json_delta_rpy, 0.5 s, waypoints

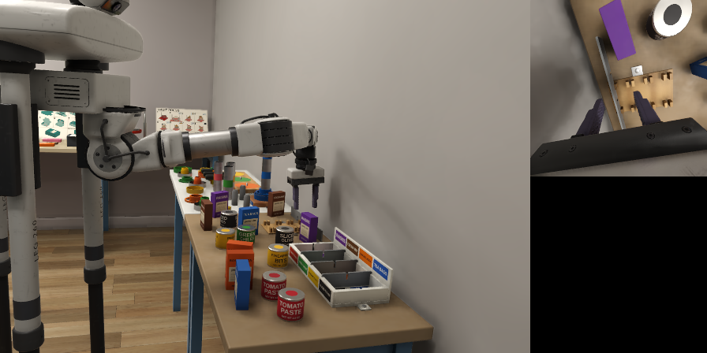R 698 423 93, 7 3 -100, -94 -32 -8, 52. Base. Camera 621 -958 452, -4 98 -20, 100 6 6

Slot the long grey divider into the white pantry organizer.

{"arm": {"position": {"x": 20.3, "y": -7.5, "z": -25.2}, "rotation": {"roll": 0.0, "pitch": -0.1, "yaw": 0.2}, "grip": 0.22}, "base": {"forward": -0.1, "left": 0.1, "turn_left": 0.0}}
